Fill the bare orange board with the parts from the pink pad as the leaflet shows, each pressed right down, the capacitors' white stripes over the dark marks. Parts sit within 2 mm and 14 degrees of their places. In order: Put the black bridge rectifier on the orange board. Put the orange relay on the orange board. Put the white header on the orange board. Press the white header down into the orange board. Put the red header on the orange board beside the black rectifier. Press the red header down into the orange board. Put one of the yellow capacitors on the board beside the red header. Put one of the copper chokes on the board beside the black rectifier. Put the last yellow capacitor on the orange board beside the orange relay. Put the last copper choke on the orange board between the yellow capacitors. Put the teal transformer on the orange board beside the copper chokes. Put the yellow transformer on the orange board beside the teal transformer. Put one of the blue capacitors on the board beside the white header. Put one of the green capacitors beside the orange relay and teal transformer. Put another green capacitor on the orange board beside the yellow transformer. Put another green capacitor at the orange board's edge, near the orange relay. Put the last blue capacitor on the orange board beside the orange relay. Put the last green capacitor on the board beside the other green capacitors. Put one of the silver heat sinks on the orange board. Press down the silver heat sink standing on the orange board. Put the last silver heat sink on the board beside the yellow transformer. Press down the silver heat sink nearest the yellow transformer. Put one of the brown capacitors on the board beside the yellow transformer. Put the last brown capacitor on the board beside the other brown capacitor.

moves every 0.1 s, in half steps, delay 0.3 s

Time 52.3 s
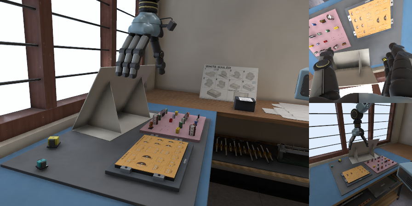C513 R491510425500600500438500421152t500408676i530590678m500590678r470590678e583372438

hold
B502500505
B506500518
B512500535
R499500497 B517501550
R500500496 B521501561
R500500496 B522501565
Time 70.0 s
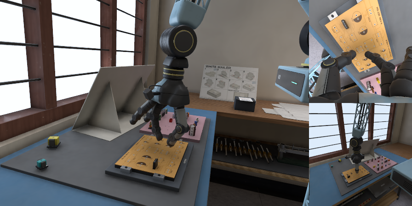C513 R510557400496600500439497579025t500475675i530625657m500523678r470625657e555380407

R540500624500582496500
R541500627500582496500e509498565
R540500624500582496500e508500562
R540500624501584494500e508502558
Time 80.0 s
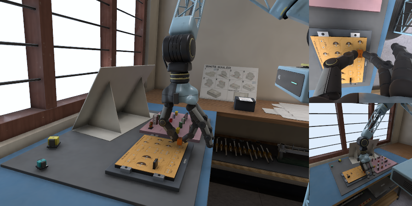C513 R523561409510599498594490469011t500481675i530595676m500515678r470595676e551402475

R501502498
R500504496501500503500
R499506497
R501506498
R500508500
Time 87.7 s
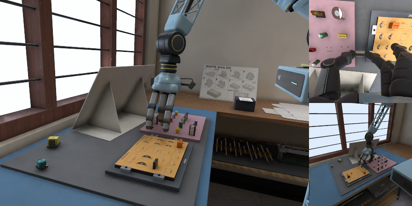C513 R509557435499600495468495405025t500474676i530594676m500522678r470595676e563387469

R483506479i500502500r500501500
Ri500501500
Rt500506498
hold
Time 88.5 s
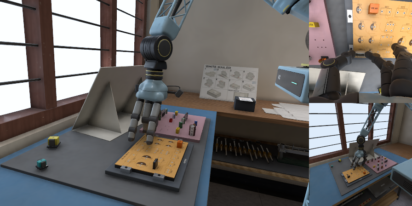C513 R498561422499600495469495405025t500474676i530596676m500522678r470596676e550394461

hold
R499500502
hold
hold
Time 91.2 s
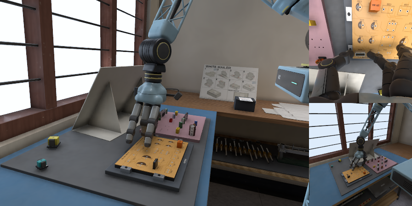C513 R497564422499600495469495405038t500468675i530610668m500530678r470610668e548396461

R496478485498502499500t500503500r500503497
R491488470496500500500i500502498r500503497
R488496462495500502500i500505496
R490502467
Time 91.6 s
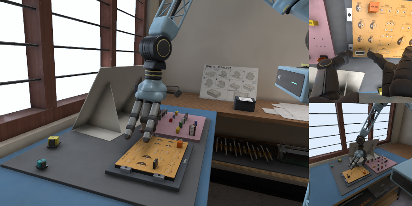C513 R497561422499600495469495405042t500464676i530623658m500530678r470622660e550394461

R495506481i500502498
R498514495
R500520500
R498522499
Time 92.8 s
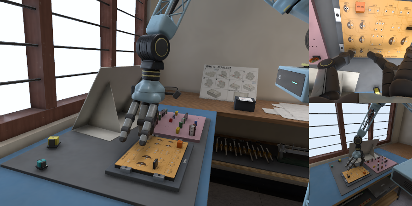C513 R495561415499600495469495405037t500469674i530625657m500530678r470624657e547395456

R498484499t500500501m500497500
R499474502t500505500m500496500
R504468511t500502499m500499500
R511468524t500503499i500498501m500499500r500499501
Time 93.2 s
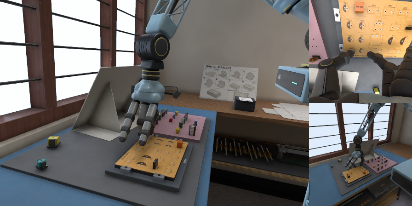C513 R495560415499600495469495405039t500468676i530625657m500530678r470624657e547395456

R521476553t500502500i500500499m500499500r500501500e540484548
R534486582t500501500i500501500r500500501
R543498608i500499501r500498502
R548500616t500501500i500499502m500499500
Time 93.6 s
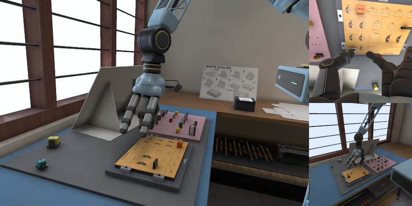C513 R496555417498600493469493405034t500470676i530624658m500527678r470624657e552391460

R549502619i500501500r500501499
R551508620i500500501r500500499
R550516622m500499500r500499500
R550526622t500501500i500500499r500502498
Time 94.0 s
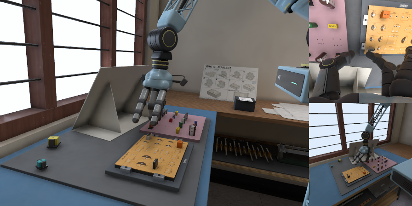C513 R503553436498600492469492405031t500471676i530623658m500526678r470623658e563389473

R549532619503500499500i500500499e545522567
R547534614i500499501r500504496e542526564
R539530595i500502499e537522551
R529520569r500505496e525514533
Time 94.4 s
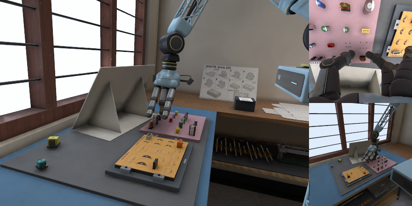C513 R513556461498600492469492405030t500472676i530623659m500525678r470619662e574390487

R516510539r500505496
R506504516
Rr500504496
R500500500
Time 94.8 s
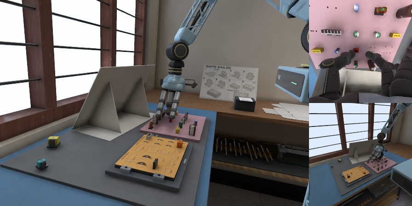C513 R521562480498600493469492405029t500473676i530625657m500525678r470619662e582394498

hold
R498502499
R496508498
R496514498
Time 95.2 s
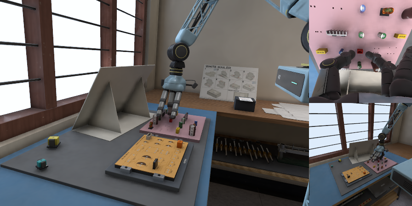C513 R522562482498600493469493405029t500473676i530625657m500525678r470624658e583394499

R498520499501500498500
R500520500
R499516497
R501510498t500501500m500499500
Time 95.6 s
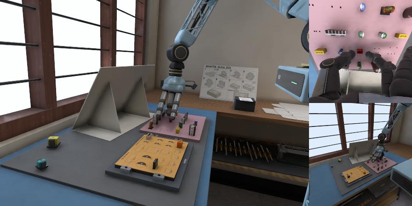C513 R522564482498600493469493405029t500473676i530625657m500525678r470625657e582395499

Rt500505500m500496500
hold
Rm500496500
Rt500504500m500496500
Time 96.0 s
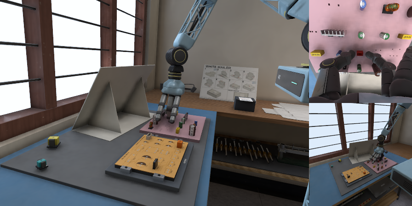C513 R522567482499600493469493405029t500473676i530625657m500525678r470625657e579398499

Rt500502499i500499501m500497499r500499501
Rt500505499i500497503m500493498r500495504
Rt500508497i500493506m500488495r500493506
Rt500509497i500491508m500487495r500492506
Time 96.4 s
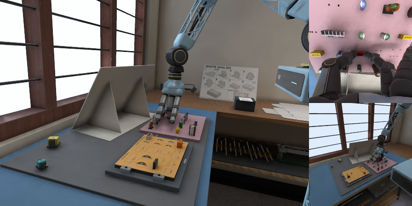C513 R522567482499600493469493405019t500478676i530625657m500520678r470625657e579398499

R500496500i500492506r500492506
R500490500i500492506m500488496r500492506
R500478500i500493505r500492505
R501468498r500492505
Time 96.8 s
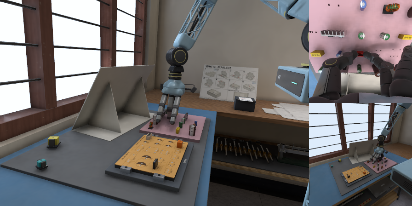C513 R522567482499600493469493405015t500479675i530620661m500518677r470620661e579398499

R498464484r500492505
R495466461i500501499r500492505
R492478427r500492504
R490490398r500491504
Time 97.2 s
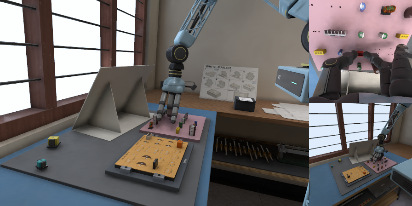C513 R522563482499600494469494405015t500480675i530607671m500518677r470608669e581395499

R488500377
R488500373
R488500373e444488423
R490500372
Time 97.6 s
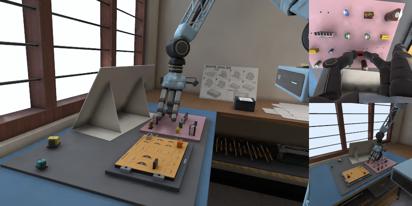C513 R521559472499600494469494405015t500480675i530603673m500518677r470600673e578390490

R487500370497500501500
R487498368
R489500369
R488500371
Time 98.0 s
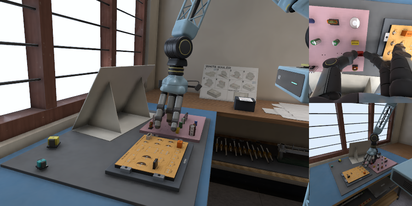C513 R518559443499600494469494405015t500480675i530603674m500518677r470595675e565387473

R488500371
R488500371
R490502372
R488504371e467512416
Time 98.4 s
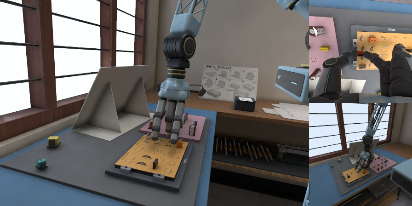C513 R516559417499600493469493405015t500480675i530603674m500518677r470595675e556385454

R489506375
R491508385
R492508412
R495506441
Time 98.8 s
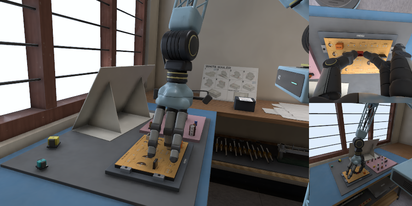C513 R514559394499600493469493405015t500480675i530603674m500518677r470595675e548387435

R496502474
R499500493
hold
hold
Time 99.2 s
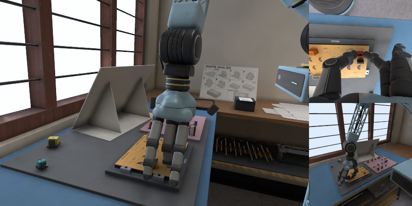C513 R512561371499600494469494405015t500480675i530603674m500518677r470595675e544390422

hold
R499502502
R497502503
R497504503
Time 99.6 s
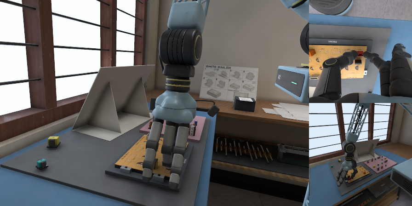C513 R512561370499600493469493405015t500480675i530603674m500518677r470595675e544390421

hold
hold
hold
R500502500
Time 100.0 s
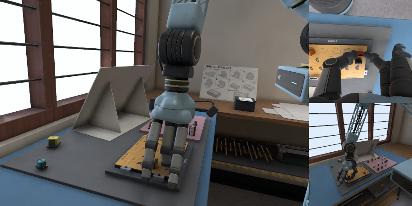C513 R511562371499600493469493405015t500480675i530603674m500518677r470595675e543390421

hold
R498504499
R498504499
R500506500
R500508500
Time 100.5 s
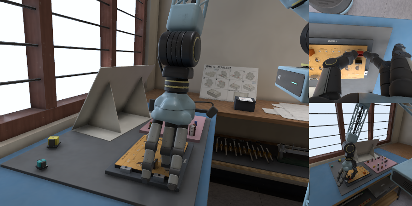C513 R511562371499600493469493405015t500480675i530603674m500518677r470595675e543391421

hold
hold
hold
Rt500506498i500504498m500491497r500499501
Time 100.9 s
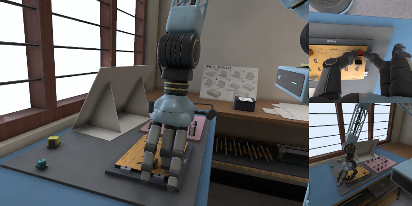C513 R511564371499600493469493405014t500480675i530603674m500518677r470595675e542392420

Rt500502499i500502499m500497499r500500501
Rt500499500i500499500m500501500r500500499
Ri500498501r500500499
Rt500499500
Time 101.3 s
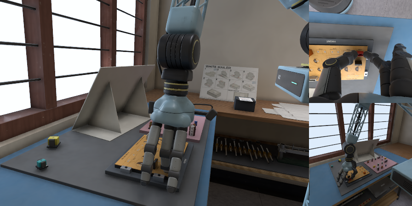C513 R511564371499600493469493405015t500480675i530604673m500518677r470595676e542392420

Rt500499500i500497502m500501500r500501500
Rt500496500i500501500m500503500r500504499
Rt500496500i500502499m500504500
Ri500506496m500503500r500506497
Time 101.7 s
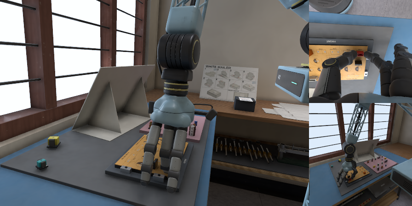C513 R511564371499600493469493405018t500478675i530603673m500520677r470595675e542392420

Rt500498500i500513491m500502500r500514492
Ri500510493m500502500r500516490
R500490500t500499500i500514489r500515490
R500480500i500509493r500512492
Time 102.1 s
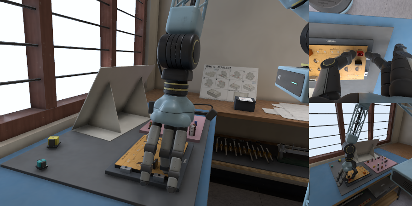C513 R511564371499600493469493405025t500474675i530604673m500523678r470601673e542392420

R500474496i500509493r500508494
R497478488497500501500i500506495r500506495
R491486474497500503500i500505496r500503497
R489494469495500502500i500505496r500503497
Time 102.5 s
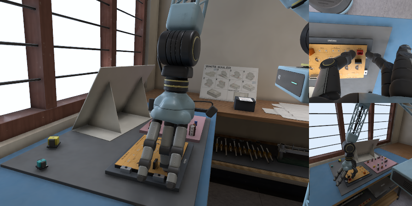C513 R511561371499600493469493405028t500474675i530614666m500525678r470620661e543391421

R492502473r500503497
R495508487497500501500i500505496r500503497
R500514496i500505495r500503497
R501520498i500504496r500506494
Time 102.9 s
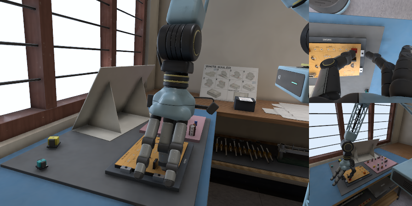C513 R509559365497600490469490405028t500473675i530619662m500525678r470619662e544389421

R500522500t500499501i500504496
R500524500i500503497
R501522498t500497502
Rt500496503
